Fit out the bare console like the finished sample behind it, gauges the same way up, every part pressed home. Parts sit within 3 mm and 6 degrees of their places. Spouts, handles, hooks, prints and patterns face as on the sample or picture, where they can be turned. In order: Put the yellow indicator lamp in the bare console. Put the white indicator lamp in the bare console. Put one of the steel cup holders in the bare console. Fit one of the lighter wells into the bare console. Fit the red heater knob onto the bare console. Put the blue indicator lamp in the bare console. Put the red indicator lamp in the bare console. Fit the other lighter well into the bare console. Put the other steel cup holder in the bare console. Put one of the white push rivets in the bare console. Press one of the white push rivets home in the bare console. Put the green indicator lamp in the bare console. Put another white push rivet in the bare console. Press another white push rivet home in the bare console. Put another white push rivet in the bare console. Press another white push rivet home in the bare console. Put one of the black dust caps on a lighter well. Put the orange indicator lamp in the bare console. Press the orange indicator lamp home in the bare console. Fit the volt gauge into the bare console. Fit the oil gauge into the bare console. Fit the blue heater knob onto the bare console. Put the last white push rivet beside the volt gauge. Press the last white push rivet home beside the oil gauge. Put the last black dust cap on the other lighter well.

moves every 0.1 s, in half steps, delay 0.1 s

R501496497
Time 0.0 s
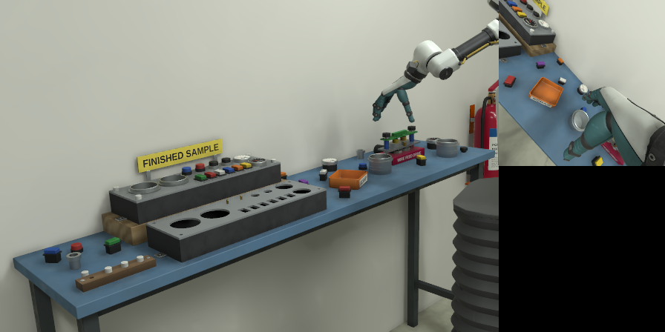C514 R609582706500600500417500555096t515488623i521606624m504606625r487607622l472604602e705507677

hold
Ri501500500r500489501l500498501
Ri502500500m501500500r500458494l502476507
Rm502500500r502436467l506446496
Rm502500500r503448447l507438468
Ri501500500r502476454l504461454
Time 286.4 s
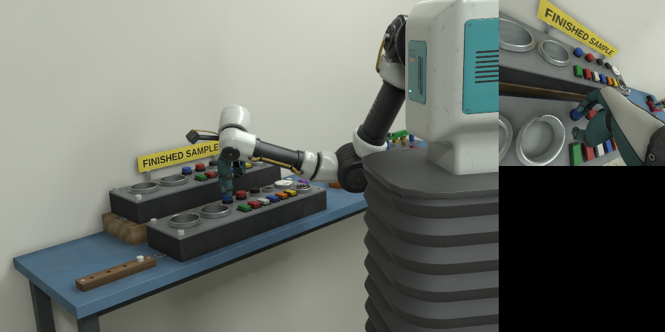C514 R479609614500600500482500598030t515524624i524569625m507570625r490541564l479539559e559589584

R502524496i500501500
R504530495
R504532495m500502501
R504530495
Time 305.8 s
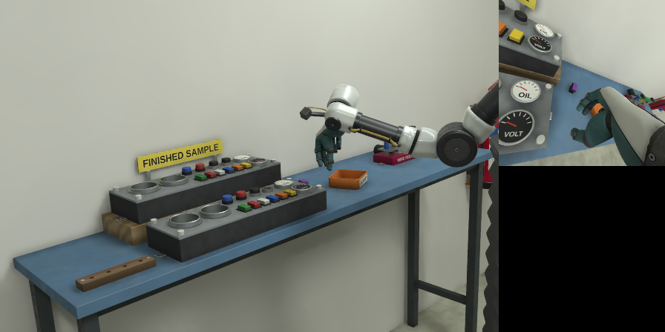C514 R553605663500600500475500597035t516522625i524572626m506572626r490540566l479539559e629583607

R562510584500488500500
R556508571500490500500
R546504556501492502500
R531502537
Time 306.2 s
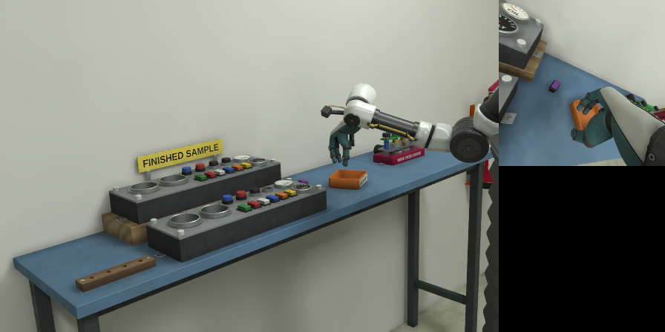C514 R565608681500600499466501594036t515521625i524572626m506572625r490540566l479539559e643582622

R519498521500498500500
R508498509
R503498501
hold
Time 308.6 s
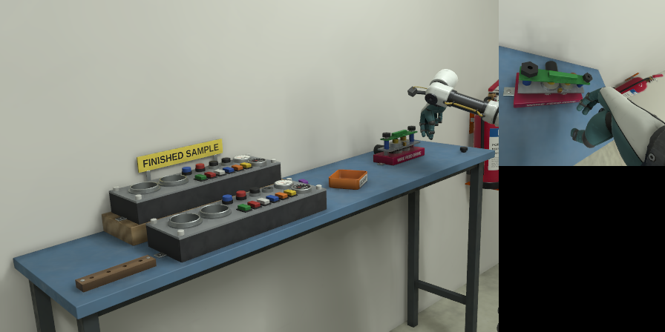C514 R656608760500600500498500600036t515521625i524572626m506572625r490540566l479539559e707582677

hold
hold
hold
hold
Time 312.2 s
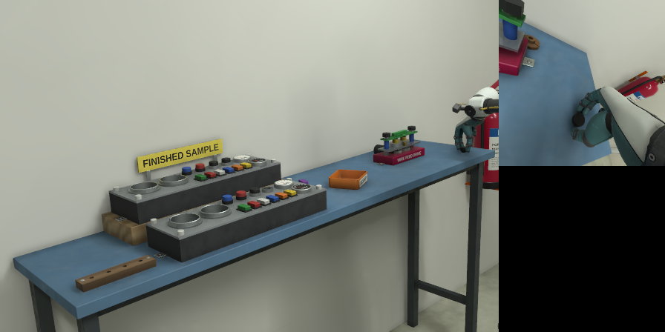C514 R696629789500600500481500598026t515526625i524567626m506567625r490540566l479539559e729570690

Rt500506500i500493500m500495500
Rt500506498i499497499m500500499
Rt501514496i499493498m500497498r500500498l500500498
Rt501517495i498492497m499494497r500500497
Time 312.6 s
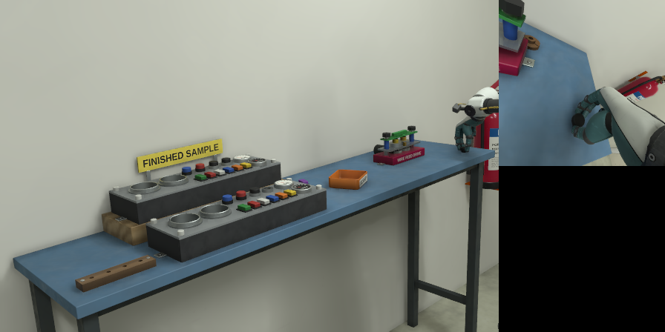C514 R696629789500600500481500598021t515528625i524564626m507564625r490540566l479539559e729570690

Ri498491497m499493497l501500497
Rt502517495i498489497m499492497r500500497
Rr500500497l501500498
Rt502518495l500500498
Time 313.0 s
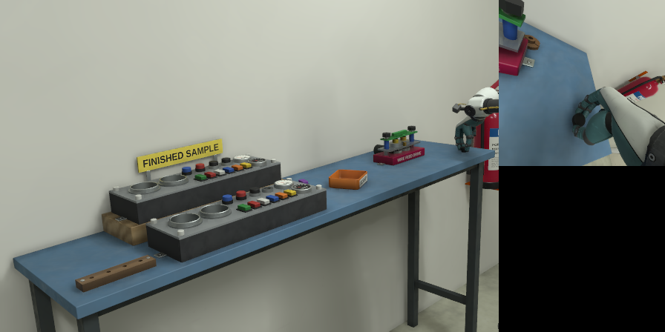C514 R696629789500600500482500598019t515529624i524563626m506563625r491540562l479539556e729570690

Rr500500497l500500498
Rt502519494i498489496m500492497l500500498
R500496496r499500497l500501498
Rl500501498
Rt503520494i499488496r500501498l500501498
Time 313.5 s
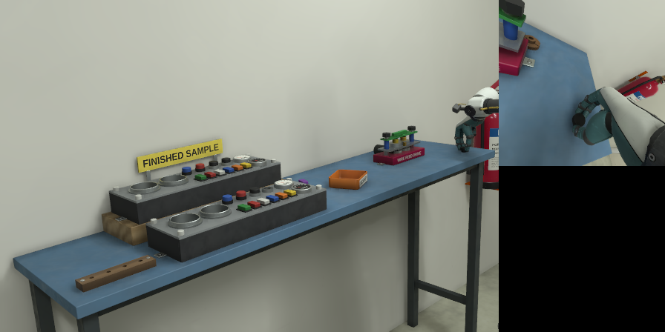C514 R696629789500600500482500598019t515529624i524563626m506563625r490540558l479540553e729570690

hold
Ri498488496r500501499l500501499
Rt503521493m500491496r499501499
R498488497i497488496
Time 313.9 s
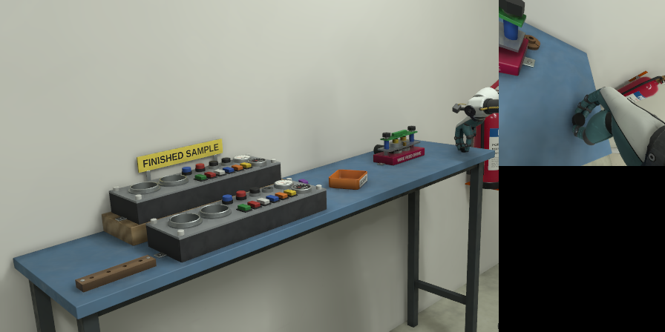C514 R696629789500600500481500598019t515529624i524563626m506563625r490541557l478541551e729570690

R494474494t503522493i498487496r500501499
R479462483500498500500r500502499
R453454468500494500500
R431452456500492500500
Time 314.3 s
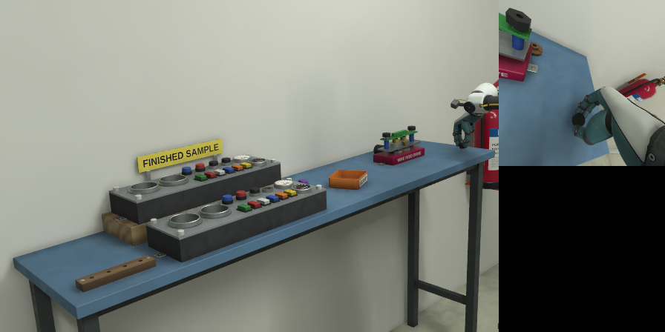C514 R691622786500600500479500598019t515529624i524563626m506563625r490543556l478542551e732570689

R417458449500490500500
R410464446500490500500
R410468446499490498500
R410470446499490498500
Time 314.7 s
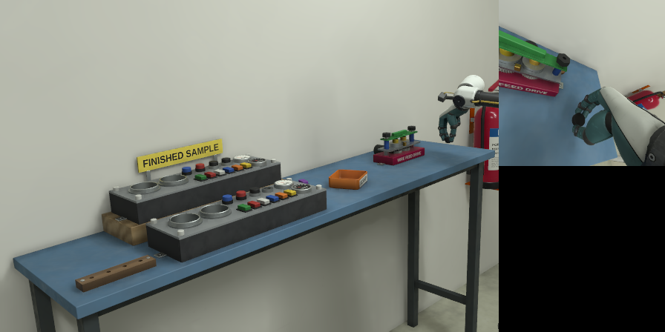C514 R672615774500600500472500596019t515529624i524563626m506563625r490543556l478542551e726575685

R411470448498490501500
R413470447498490501500
R413470447500490500500
R420472450500490500500
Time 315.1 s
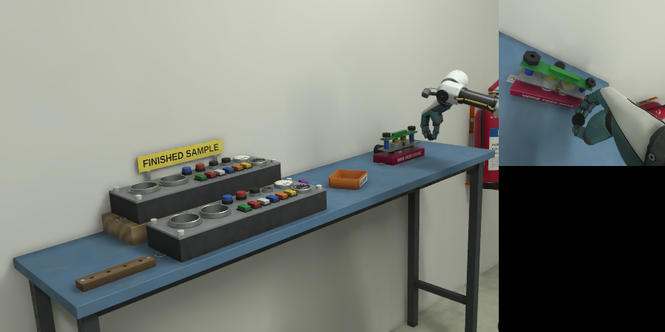C514 R653609763500600500465500594019t515529624i524563626m506563625r490543556l478542551e712580680

R432476458500492500500
R449482469500494500500
R469488477
R484492486500498500500
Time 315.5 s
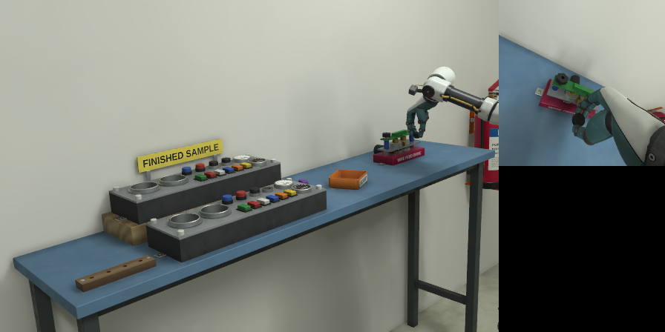C514 R641605756500600500461500592019t515529624i524563626m506563625r490543556l478542551e701581676

hold
hold
hold
B500501501
B503507507
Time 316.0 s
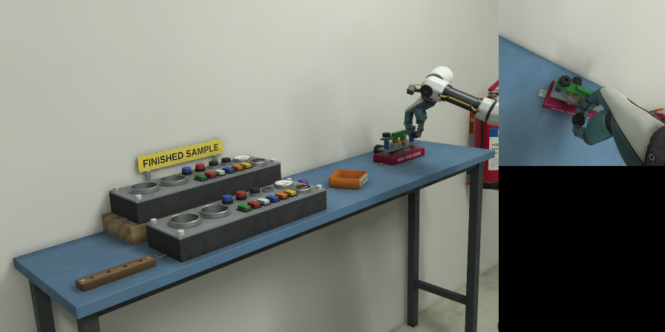C514 R640605756500600500461500592019t515529624i524563626m506563625r490543556l478542551e700581676

B509518519
B515531532
B519542543
B522550551
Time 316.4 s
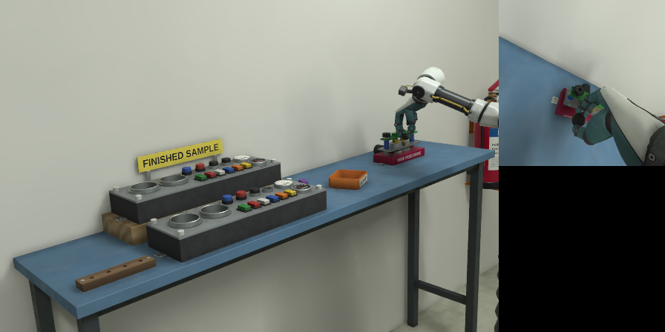C514 R621605746500600500454500589019t515529624i524563626m506563625r490543556l478542551e681582669

B524555556
B524555557
B522551553
B520546548
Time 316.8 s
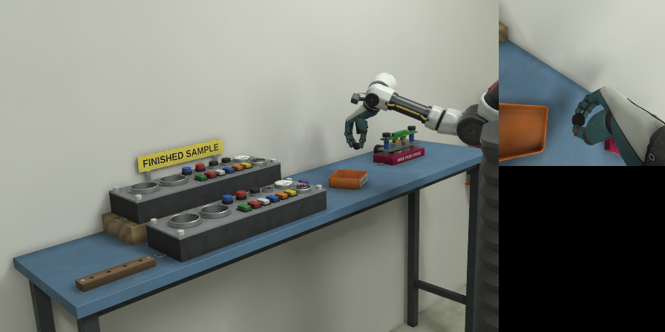C514 R571605716501600500440500580019t515529624i524563626m506563625r490543556l478542551e646581651

B516536538
B511525526
B505512512
hold
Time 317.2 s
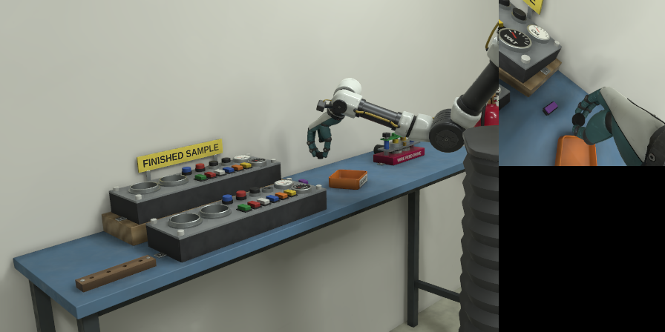C514 R546605695501600501432500573019t515529624i524563626m506563625r490543556l478542551e631581641

hold
hold
hold
hold
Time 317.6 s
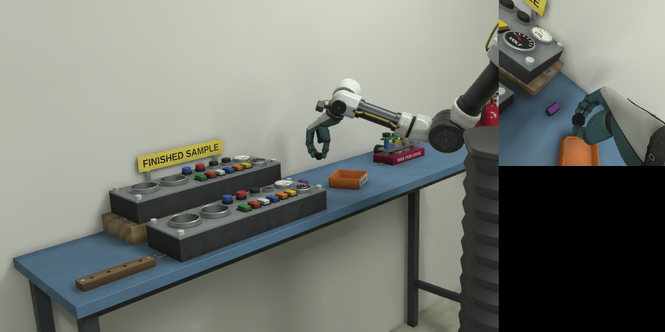C514 R548605697500600500432500573019t515529624i524563626m506563625r490543556l478542551e631581641

hold
hold
hold
hold
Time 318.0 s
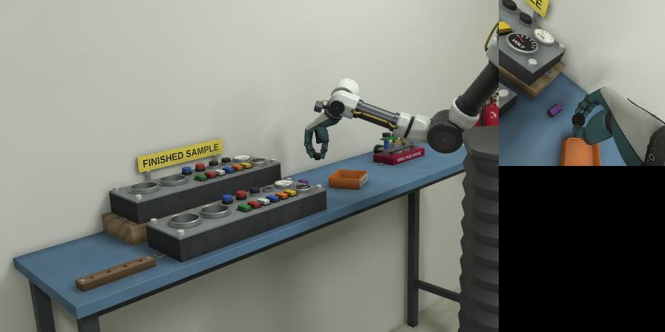C514 R547605695500600500432500573019t515529624i524563626m506563625r490543556l478542551e631581641

R494496487500498500500
R479494471i497486495m500492497
R460494450501494502500
R449494433501492502500
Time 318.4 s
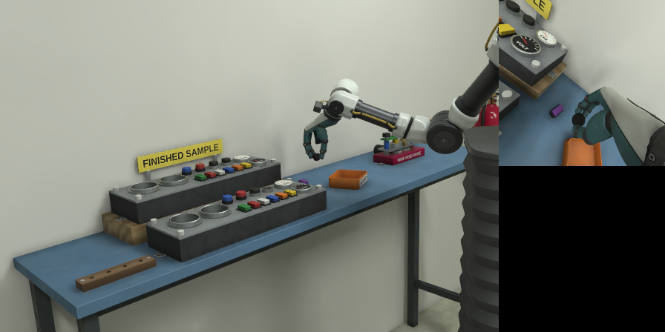C514 R544605692500600500431500572019t515529624i524563626m506563625r490543556l478542551e626582636

R442494421500490500500
R438492419500490500500
R435492418500490500500
R435494418500490500500
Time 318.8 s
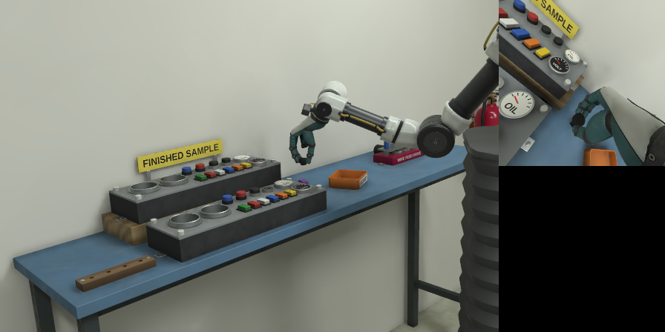C514 R530604675500600500426500567019t515529624i524563626m507563625r490543556l478542551e615580622

R438494419500490500500
R437494417500490500500
R437498417501490502500
R440504422501490502500
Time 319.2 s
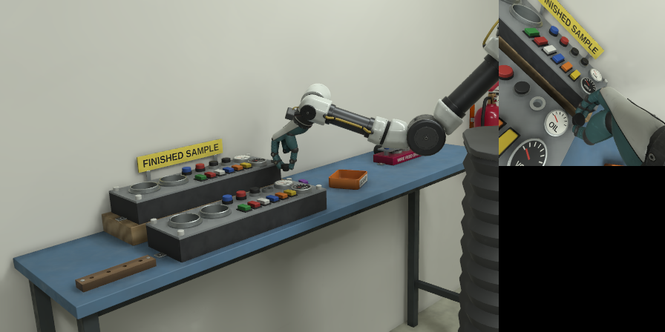C514 R516604657501600500421500561019t515529624i524563626m507563625r490543556l478542551e605575610

R450512434500492500500
R463518450498494501500
R480520470
R495516489
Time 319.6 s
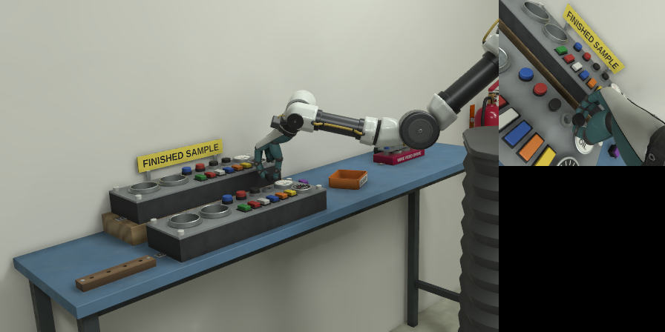C514 R506608644500600500418501557019t515529624i524563626m507563625r490543556l478542551e601571605

R500508496
hold
hold
hold
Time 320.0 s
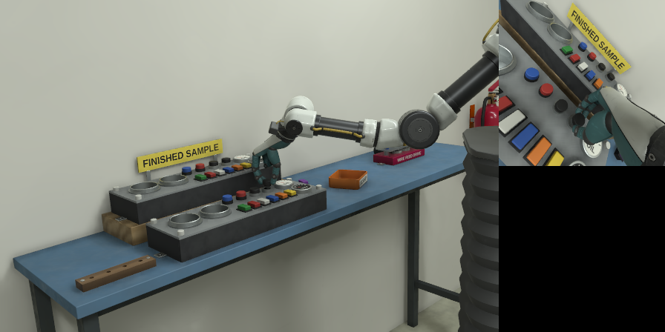C514 R505610644500600499418500557019t515529624i524563626m507563625r490543556l478542551e601571604

R502500499498498501500
R503504501495500503500
R503506501
R503506501499500503500
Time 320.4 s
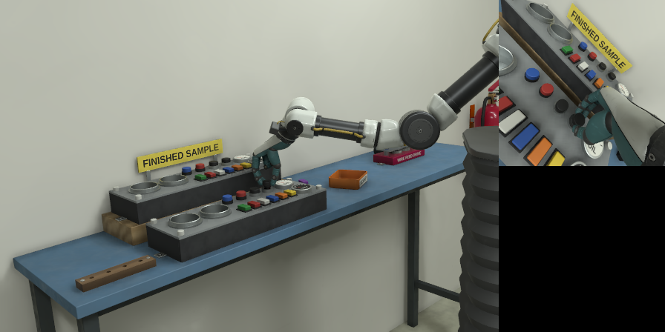C514 R505611644499600497418500557019t515529624i524563626m507563625r490543556l478542551e601572605

R502506499
R501506497
R501502497500500500500
hold
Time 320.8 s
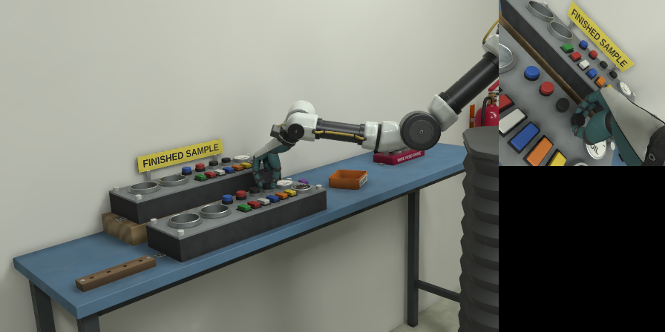C514 R505613644498600497417500556019t515529625i524563626m506563625r490543556l478542551e602572605

hold
Rt502512497i499493498m500496499
Rt500501500i500499500m500499500
Rt500498500i500502500m500502500
Rt500496500i500504500m500505500
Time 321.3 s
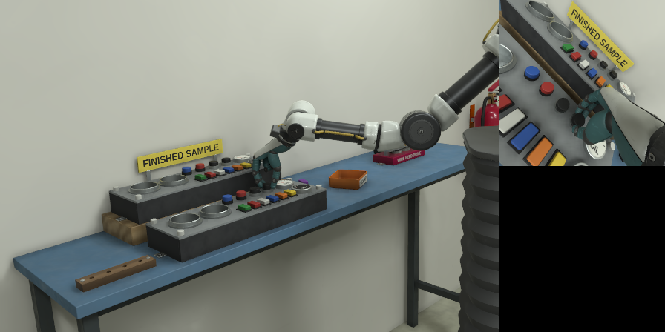C514 R505613644498600497417500556021t515527625i524564626m506563625r490543556l478542551e602572605

Rt500495499i500507499m500507500r500499502l500499501
Rm500508501r500497503l500499504
Rt500499500i500503500m500503501r500499505l500499503
Rr500499503l501499505
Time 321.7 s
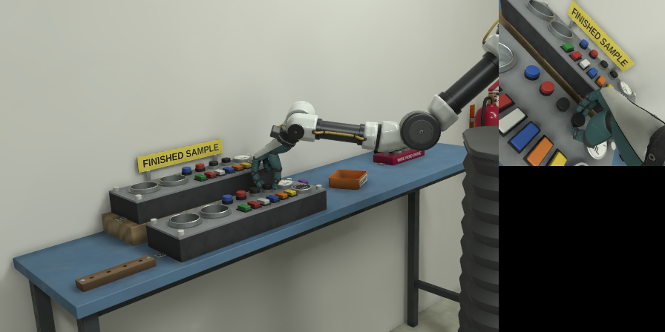C514 R505613644498600497417500556033t515522624i524570625m506570625r490541558l478540553e602572605

R503490498502500499500i500499500m500499500r500501505l500500503
R502478496505500497500r500499505l500500503
R503470493505500497500r500499505l500500502
R511472488503500498500
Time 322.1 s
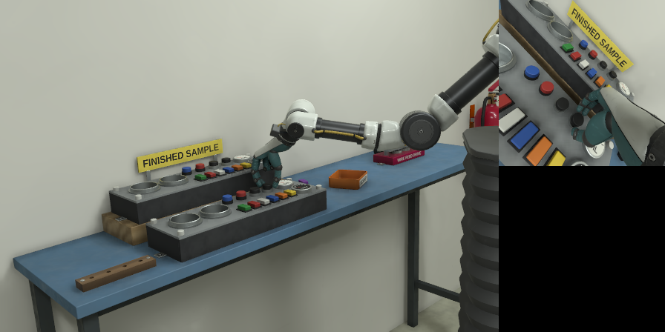C514 R505610644499600499417500556031t515523625i524570625m506570625r490541564l478540557e601572604

R520482483
R525494479l501500501
R521504484
R512512492l501499501
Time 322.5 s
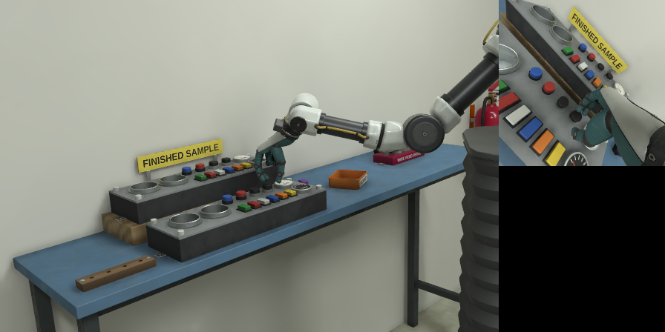C514 R510608641500600500417500556031t515523625i524570625m506570625r490540566l478540559e604575601

R505516497
R505516497
R508524495
R508530495i500501501m500501501
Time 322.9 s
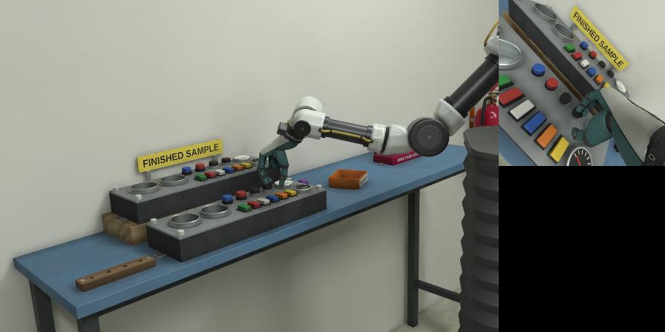C514 R510610640498600501417498556031t515523625i524569625m506569625r490540566l479539559e605576601

R509530496m500502501
Ri500501501
hold
Rm500501501
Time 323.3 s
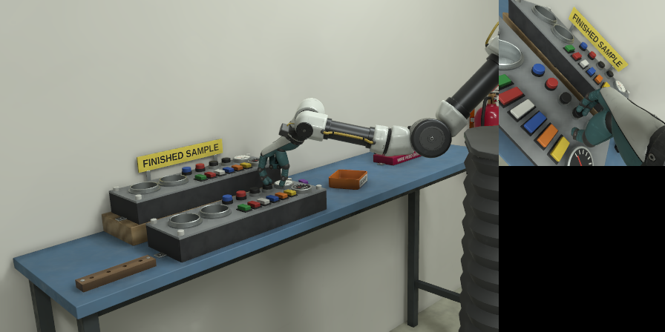C514 R510610640496600501417496556031t515523625i524569625m506570625r490540566l479539559e606577601

hold
R507524496m500501502
R502512496i500501501
R501490497
R501458497m499502501
R501426497t500489500i500512500m499513500
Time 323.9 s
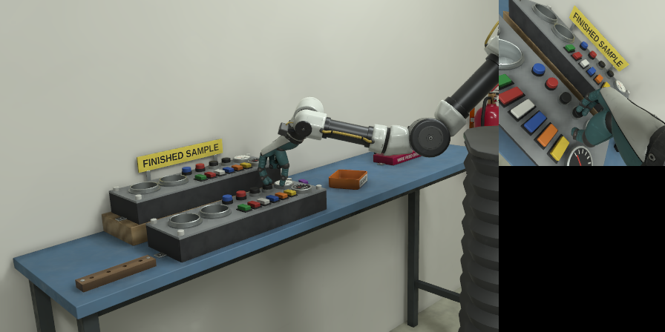C514 R511609640500600500417500556032t515523625i524570626m506571626r490540566l479539559e604575601

R504410495t500477500i500523500m500523499
R508416495t500467499i500532499m500532499
R507430496t500474498i500525498m501525499
R503452498
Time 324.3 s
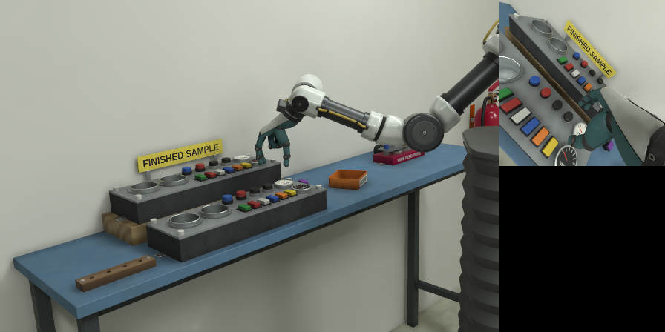C514 R511591640500600500417500556086t515497625i524599626m506598626r490540566l479539559e601571600

R502468499
R502482499
R501490497t500499500
hold
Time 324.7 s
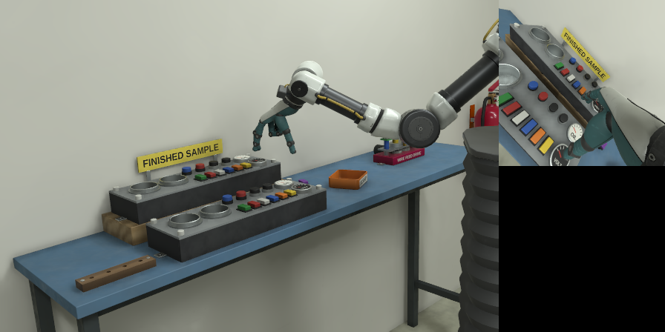C514 R511586640500600500417500556096t515488623i524606624m507606625r490540566l479539559e599570601

hold
hold
hold
hold
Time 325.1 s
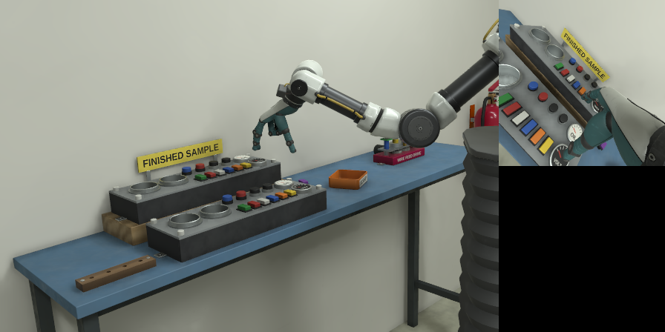C514 R511586640500600500417500556096t515488623i524606624m507606625r490540566l479539559e599570601

hold
hold
hold
hold
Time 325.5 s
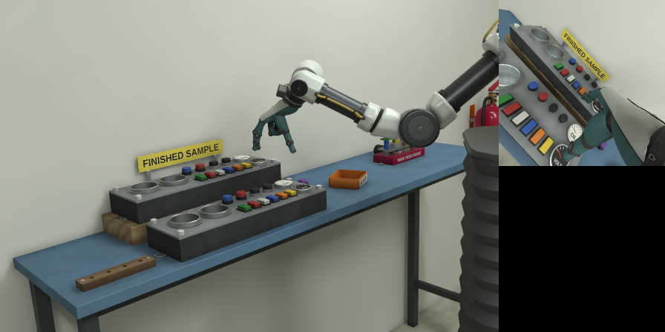C514 R511586640500600500417500556096t515488623i524606624m507606625r490540566l479539559e599570601

done
